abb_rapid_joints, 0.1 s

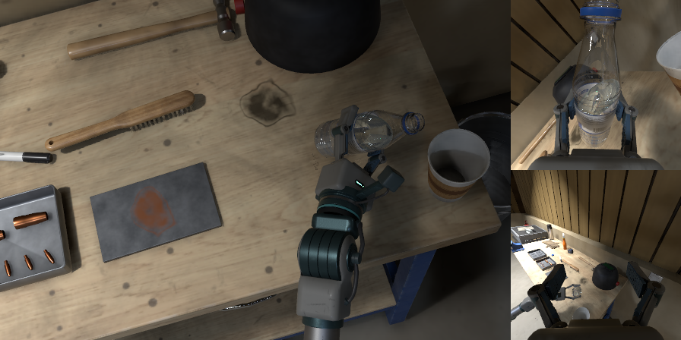R joints 54 82 9 128 -95 65 24, 399 -347 539, 95 31 -7, 32 -94 11, 96. L joints 39 -3 -39 83 -137 31 -61, 609 -186 125, 58 -81 -11, -64 -37 -67, 55. Torso joints 382. Camera 258 172 1066, 38 -18 -91, -60 -80 -10
T_ROB_R: MoveAbsJ [53.9,81.7,9.3,127.7,-94.9,64.9,24.1], vmax, fine, tool0;
T_ROB_R: g_MoveTo 96.0;
T_ROB_L: MoveAbsJ [39.2,-3.3,-39.4,82.7,-137.4,31.3,-61.1], vmax, fine, tool0;
T_ROB_L: g_MoveTo 55.4;
Set_torso [381.9];

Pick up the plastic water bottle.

T_ROB_R: MoveAbsJ [53.9,81.7,9.4,127.7,-94.9,65.0,24.1], vmax, fine, tool0;
T_ROB_L: MoveAbsJ [40.3,-3.7,-42.2,80.9,-140.7,27.6,-65.4], vmax, fine, tool0;
T_ROB_L: g_MoveTo 52.0;
